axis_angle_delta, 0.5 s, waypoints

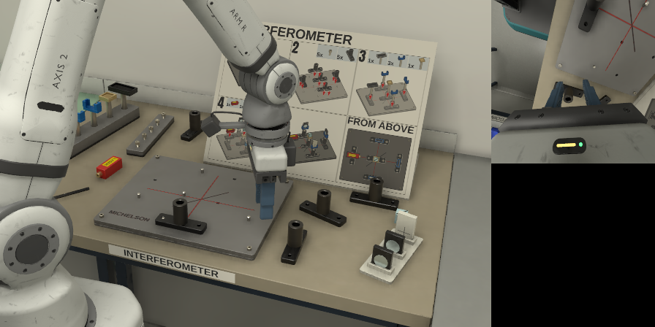R 378 -242 83, 0 0 -100, 93 37 0, 37. Base. Camera -489 -426 670, 84 21 -50, 25 -97 1

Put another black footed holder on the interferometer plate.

position: 0.2 -5.4 -1.0; rotation: -0.02 0.00 -1.00 24.5; gripper: 3.7
base: 0.0 0.0 0.0
